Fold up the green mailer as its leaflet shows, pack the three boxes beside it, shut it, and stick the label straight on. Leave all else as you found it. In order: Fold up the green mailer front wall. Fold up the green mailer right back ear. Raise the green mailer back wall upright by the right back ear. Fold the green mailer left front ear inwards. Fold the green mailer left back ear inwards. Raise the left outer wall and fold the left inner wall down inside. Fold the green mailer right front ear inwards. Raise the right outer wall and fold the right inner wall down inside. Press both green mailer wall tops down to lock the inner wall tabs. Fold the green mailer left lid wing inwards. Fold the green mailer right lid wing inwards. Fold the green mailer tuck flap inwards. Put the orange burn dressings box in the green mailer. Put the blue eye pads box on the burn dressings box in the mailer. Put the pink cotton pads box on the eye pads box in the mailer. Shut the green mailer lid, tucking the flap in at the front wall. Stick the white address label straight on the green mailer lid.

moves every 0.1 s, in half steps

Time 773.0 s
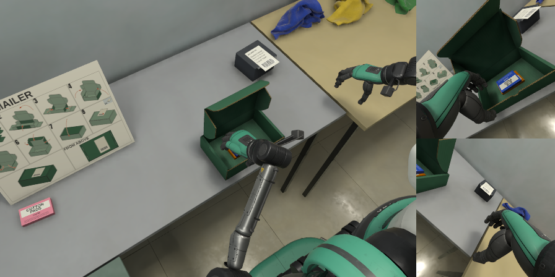C558 R624712434492600506431491571078t515500625i521593625m504593625r488594622l473592608e714645369 L528716374496600506554507416060t515491624i521416625m504416625r488416622l472414609e516705279

L417500442
L415500447
L413502453
L409504463
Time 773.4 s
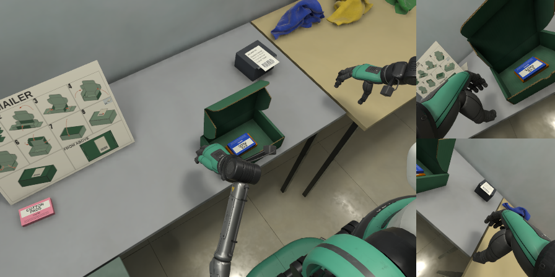C558 R624712434493600505431491571078t515500625i521593625m504593625r488594622l473592608e714645369 L508716363497600505554506416060t515491624i521416625m504416625r488416622l473414609e509700262

L405506470500502500500
L403510477498504501500
L400510482
L400510482500502500500
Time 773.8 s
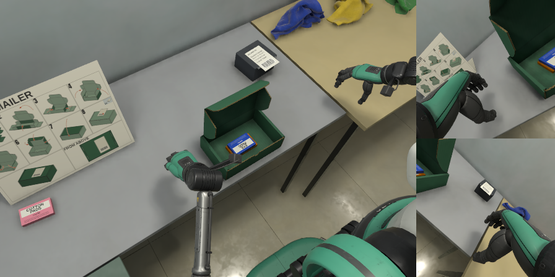C558 R624712434493600505431491571078t515500625i521593625m504593625r488594622l473592608e714645369 L487719359497600505552506415060t515491624i521416625m504416625r488416622l473414609e505694253

L400510482499504498500
L400512482
L400512482498502501500
L400510482498504501500
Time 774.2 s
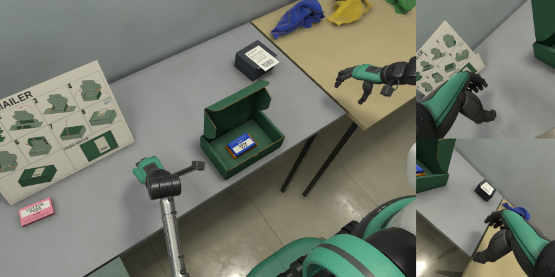C558 R624712434493600505431491571078t515500625i521593625m504593625r488594622l473592608e714645369 L465721355498600503550504413060t515491624i521416625m504416625r488416622l472414609e502689252

L401510484
L403510484500502500500
L402512482500502500500
L400512482500504500500
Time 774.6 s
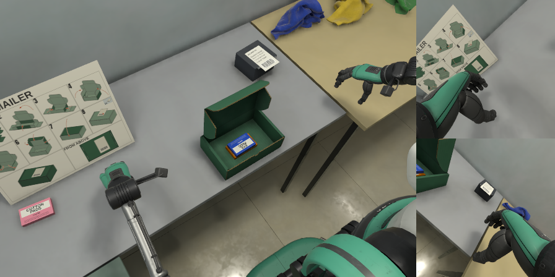C558 R624712434493600505431491571078t515500625i521593625m504593625r488594622l473592608e714645369 L443724352499600503548503412060t515491624i521416625m504416625r488416622l472414609e499686257

L401510484498504501500
L401510484
L400512482499502502500
L411510483
